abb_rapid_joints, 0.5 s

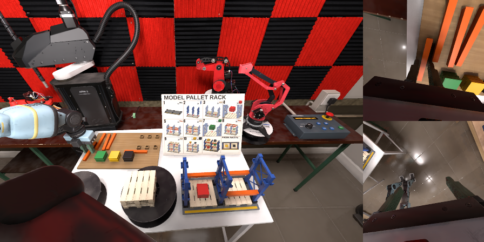R joints 111 87 -65 127 -77 107 -138, 338 -409 313, 0 -1 -100, 0 -100 1, 110. L joints 106 83 -114 76 97 -59 15, 373 655 26, -1 1 -100, 41 -91 -1, 24. Torso joints 430. Base. Head 27 40. Camera 177 39 600, 68 35 -64, 45 -89 0
T_ROB_R: MoveAbsJ [110.9,86.9,-65.4,127.3,-77.0,107.2,-137.7], vmax, fine, tool0;
T_ROB_R: g_MoveTo 110.0;
T_ROB_L: MoveAbsJ [105.6,83.3,-114.2,75.6,97.5,-58.8,14.9], vmax, fine, tool0;
T_ROB_L: g_MoveTo 24.0;
Set_torso [430.3];
Set_base [0.0,0.0,0.0];
Set_head [26.9,40.0];

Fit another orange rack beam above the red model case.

T_ROB_R: MoveAbsJ [111.0,86.9,-65.4,127.3,-77.0,107.3,-137.7], vmax, fine, tool0;
T_ROB_L: MoveAbsJ [110.1,82.9,-119.9,75.5,98.5,-57.7,14.8], vmax, fine, tool0;
T_ROB_L: g_MoveTo 7.0;
